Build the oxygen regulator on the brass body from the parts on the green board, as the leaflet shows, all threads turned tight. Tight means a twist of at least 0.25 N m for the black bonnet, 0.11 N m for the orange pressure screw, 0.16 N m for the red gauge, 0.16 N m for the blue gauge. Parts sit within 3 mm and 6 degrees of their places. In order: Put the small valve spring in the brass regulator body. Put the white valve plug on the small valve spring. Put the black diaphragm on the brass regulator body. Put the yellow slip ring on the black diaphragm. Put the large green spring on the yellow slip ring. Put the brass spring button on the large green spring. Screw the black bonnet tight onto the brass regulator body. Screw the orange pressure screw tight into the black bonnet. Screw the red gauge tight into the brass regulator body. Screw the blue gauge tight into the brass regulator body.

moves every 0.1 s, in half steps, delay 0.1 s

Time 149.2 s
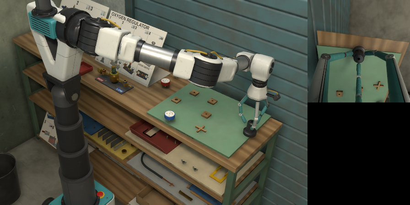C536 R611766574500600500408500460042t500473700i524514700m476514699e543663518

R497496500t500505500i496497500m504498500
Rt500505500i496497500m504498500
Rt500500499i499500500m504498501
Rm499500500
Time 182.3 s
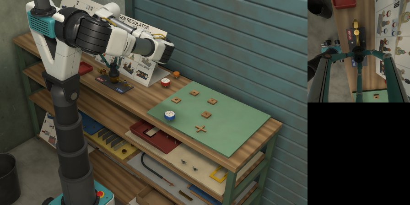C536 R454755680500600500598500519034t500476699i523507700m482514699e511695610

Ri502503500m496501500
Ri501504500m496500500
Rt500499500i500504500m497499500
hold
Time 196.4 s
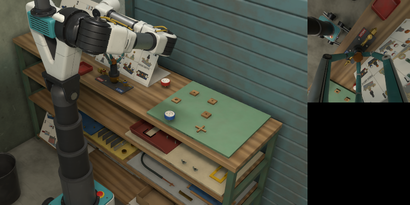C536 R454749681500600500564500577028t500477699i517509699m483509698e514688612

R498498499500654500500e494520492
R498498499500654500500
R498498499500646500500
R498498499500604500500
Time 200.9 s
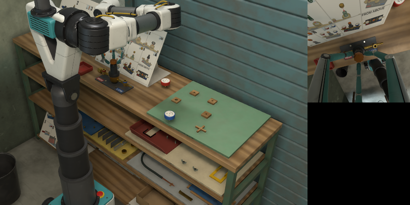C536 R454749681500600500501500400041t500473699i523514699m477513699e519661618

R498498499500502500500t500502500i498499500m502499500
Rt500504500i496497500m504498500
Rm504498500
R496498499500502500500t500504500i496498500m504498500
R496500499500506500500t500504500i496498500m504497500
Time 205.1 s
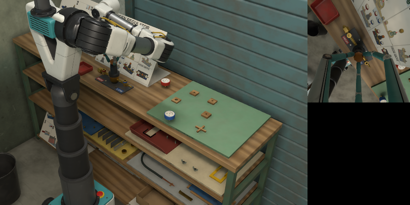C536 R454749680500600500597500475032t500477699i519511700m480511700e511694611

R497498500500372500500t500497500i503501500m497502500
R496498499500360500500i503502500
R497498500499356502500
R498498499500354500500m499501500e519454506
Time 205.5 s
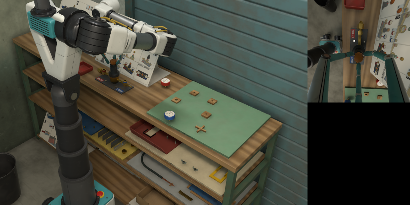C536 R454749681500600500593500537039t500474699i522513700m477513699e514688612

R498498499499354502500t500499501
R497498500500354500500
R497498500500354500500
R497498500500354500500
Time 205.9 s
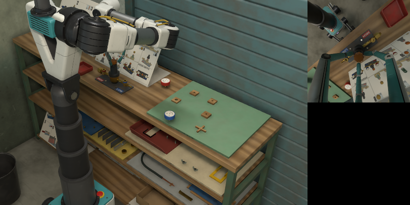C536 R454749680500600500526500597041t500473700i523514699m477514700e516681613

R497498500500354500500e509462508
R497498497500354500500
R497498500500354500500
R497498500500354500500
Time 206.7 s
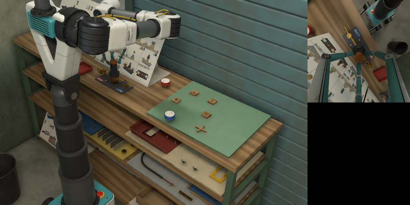C536 R454749681500600500401500517041t500473700i523514699m477514700e519670615

R497498500500354500500
R498498499500354500500
R497498500500354500500
R497498500500354500500
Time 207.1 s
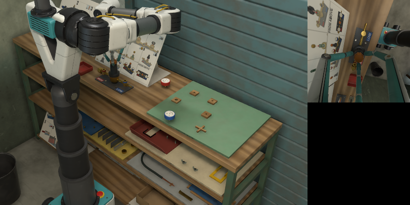C536 R454749680500600500421500439041t500473700i523514699m477514700e519665617

R497498500500354500500e502470504
R498498499500360500500
R498498499500400500500
R497498500500444500500
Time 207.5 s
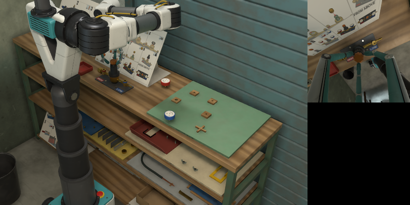C536 R454749681500600500490500400041t500473700i523514699m477514700e519661618

hold
hold
hold
hold
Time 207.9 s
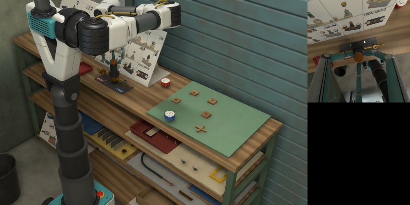C536 R454749681500600500506500400041t500473700i523514699m477514700e519660618

Rt500506500i496497500m504497500
hold
R496498499500502500500t500506500i496498500m504498500
Rt500506500i496498500m505498500
R497498497500506500500t500501500i496498500m501500500
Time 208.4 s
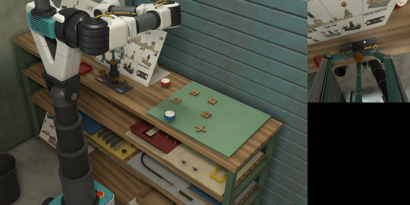C536 R454749681500600500505500400032t500478700i520511700m480511700e519660618

R498500499500516500500t500506498i492496498m507496498
R498500499500554500500t500513495i485492494m515491494
R497500500500596500500t500519493i479489491m521487491
R496498499498626499500
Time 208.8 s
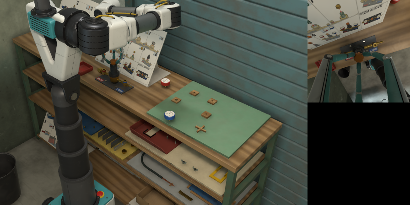C536 R454749681500600500488500401029t500480699i518510699m482511699e519660618

R497498497498640499500m520488492
R496498499498644499500t500517495
R496498499501646498500e500522494
R496498499501648498500
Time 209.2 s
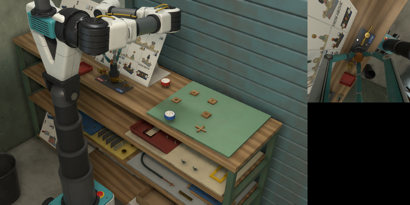C536 R454749681500600500422500438028t500480699i518510699m482511699e519664617

R496498499501648498500
R496498499500648500500
R497498500500646500500e500524494
R497498500500646500500
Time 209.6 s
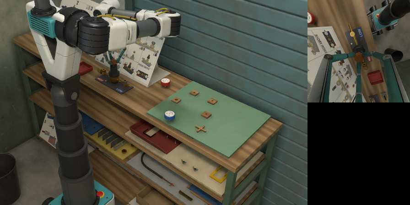C536 R454749680500600500401500517028t500480699i518510699m482511699e519669616

R497498500500646500500
R497498500500648500500
R497498500500648500500t500516495i479488492m519487493
R497498500500648500500
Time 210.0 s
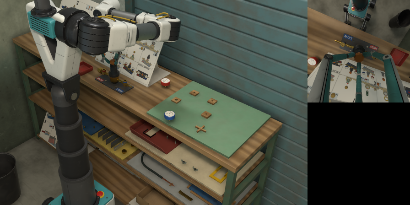C536 R454749680500600500446500584028t500480699i518510699m482511699e518673615

R497498500500648500500
R497498500500648500500e492530494
R497498500498648499500
R497498500498646499500
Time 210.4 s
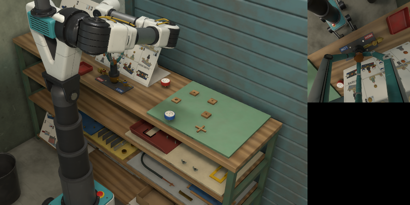C536 R454749680500600500517500599028t500480699i518510699m482511699e517680614

R497498500500646500500
R497498500501646498500
R497498500501648498500
R497498500501648498500e482544490
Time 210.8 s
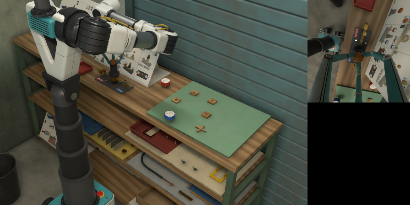C536 R454749680500600500589500545028t500480699i518510699m482510699e515686612

R498498499500640500500
R498498499500600500500
R498498499500556500500
hold
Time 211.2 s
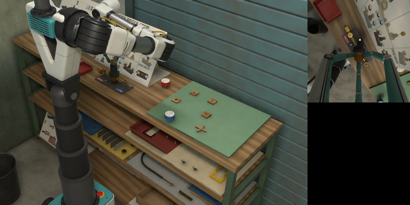C536 R454749681500600500597500476028t500480699i518510699m482510699e512693611

hold
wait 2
Rt500508498i489495497m510493497
R498498499498498499500t500499500i500500501m500500501
R498498499498492499500i501500500m499500500
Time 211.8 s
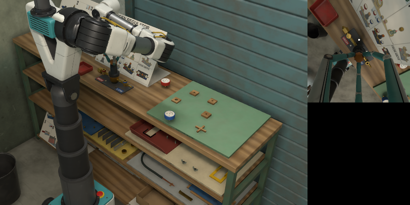C536 R454749680500600500596500471029t500479699i519510699m482510699e511694611

R497498500500478500500t500499500i501501500m499501500
R497498500500440500500t500499499i501501499m498501499
R497498500500400500500t500498500i502501500m498502500e519464506
R497498500500370500500t500497500i503502500m497502500
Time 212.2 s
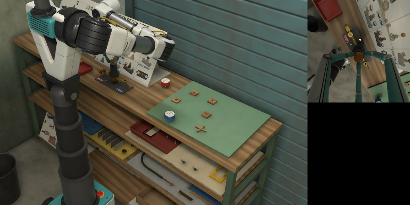C536 R454749680500600500600500490034t500477699i520511699m480511699e512693611

R497498500500358500500t500497500
R497498500500354500500t500498500
R497498500500354500500t500499500i501501500e518454507
R497500497500352500500
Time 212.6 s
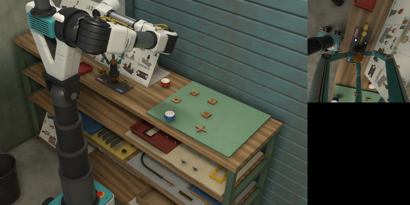C536 R454749681500600500577500564040t500474699i523513699m477513699e515686613

R497498500500352500500
R497498500499352502500
R497498500499352502500
R497498500500352500500
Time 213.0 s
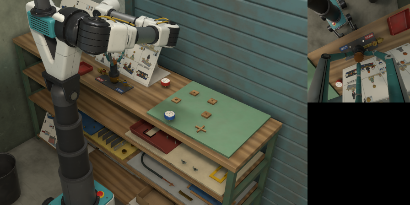C536 R454749681500600500503500600041t500473699i524514699m477513699e517679614

R497498500500352500500e510460506
R497498500500352500500
R496498499500352500500
R496498499500352500500
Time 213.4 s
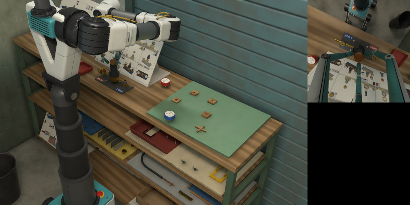C536 R454749681500600500427500569041t500473699i524514699m477513699e518673615

R496498499500352500500
R498498499500354500500
R497498500500354500500e502466507
R497498500500352500500
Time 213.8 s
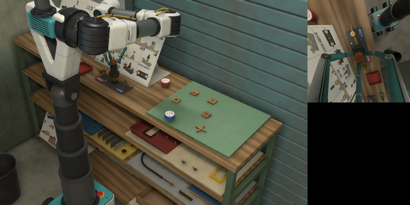C536 R454749680500600500400500502041t500473699i524514699m477513699e519668616

R497498500500352500500
R497498500500352500500
R498498499500352500500
R498498499500352500500
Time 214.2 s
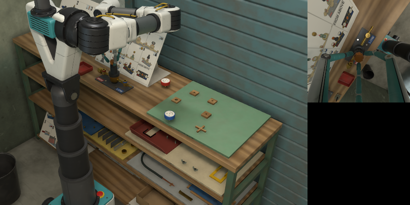C536 R454749681500600500431500427041t500473699i524514699m477513699e519663617

R498498499500360500500
R497498500500400500500e500482503
R497498500500444500500
hold
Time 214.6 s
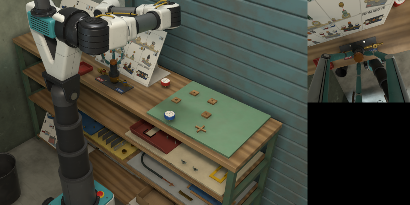C536 R454749680500600499506499400041t500473699i524514699m477513699e519660618

hold
hold
hold
Rt500504500i496498500m504498500
hold
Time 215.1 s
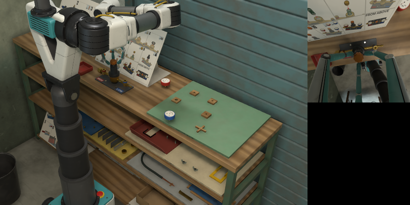C536 R454749680500600499511499401040t500473699i523513699m477513699e519659618

R497498500501502498500t500504500i496498500m504498500
Rt500504500i496498500m504498500
R497500500500506500500t500504500i496498500m500499500
R497500500500516500500t500499500i499499500m501499500
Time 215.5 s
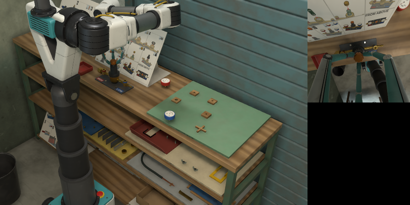C536 R454749681500600500511500401032t500478699i519511700m481512700e519659618

R497500500500554500500t500506498i492495497m509494497
R496500499500596500500t500511497i486492495m516491495
R496498499500628500500t500512497i485492495m515490495
R497498500500642500500t500511497i485493495e502520494
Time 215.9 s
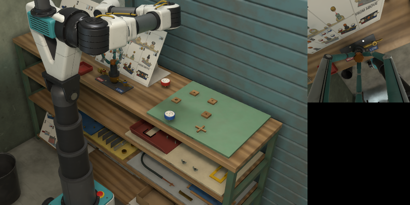C536 R454749680500600500477500403029t500479699i518510699m482512699e519661618

R497498500500646500500i484493495m514489495
R497498500500648500500t500513496i482492494m516488494
R497498500500648500500t500515495i480490492m518487492
R497498500498650499500i479490492m520486492
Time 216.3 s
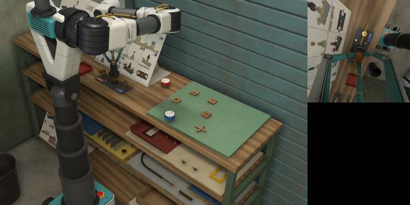C536 R454749680500600500413500451028t500479699i518510699m482511699e519664617

R497498500498650499500t500515495
R497498500500650497500e495526496
R497498500501648498500
R497498500501648498500
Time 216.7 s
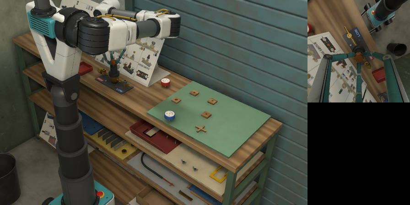C536 R454749680500600500406500534028t500480698i518510699m482511699e519670616

R497498500500648500500e498528493
R497498500500650500500
R497498500500650500500
R497498500500650500500
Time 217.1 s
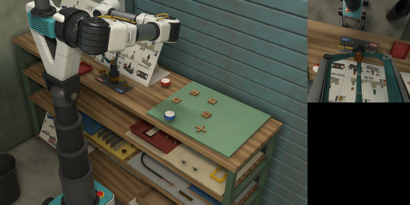C536 R454749680500600500463500593028t500480699i518510699m482511699e518674615

R498498499500648500500
R497498500500648500500e491536492
R498498499498648499500
R497498500498648499500
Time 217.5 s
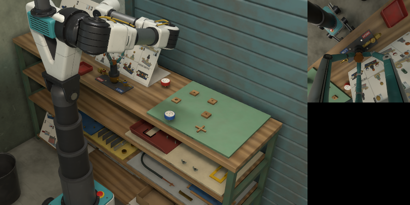C536 R454749681500600500545500589028t500480698i518510699m482511699e517681613

R498498499500648500500
R498498499500650500500e485542490
R498498499501650498500
R498498499498642499500m519485492
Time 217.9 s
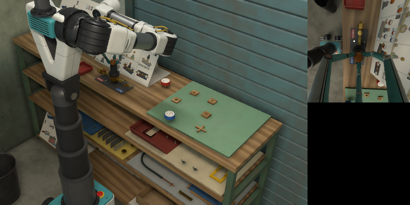C536 R454750681500600500597501526028t500479699i518510699m482511699e514688612

R498498499500602500500
R497498500500556500500
R496498499t500513496i483492494m516488493
Rt500510498i486494496m513490495
